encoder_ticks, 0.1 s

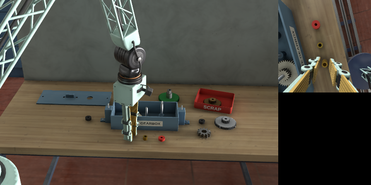R joints 48 37 128 0 15 -115, 426 -442 32, 0 0 -100, -92 39 0, 31. Torso joints 150. Base. Camera -731 -521 884, 87 3 -50, 4 -100 1
2595,2467,3501,2047,2224,737,31,150,0,0,2048

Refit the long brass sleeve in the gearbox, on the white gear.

2595,2468,3501,2047,2223,737,13,150,0,0,2048
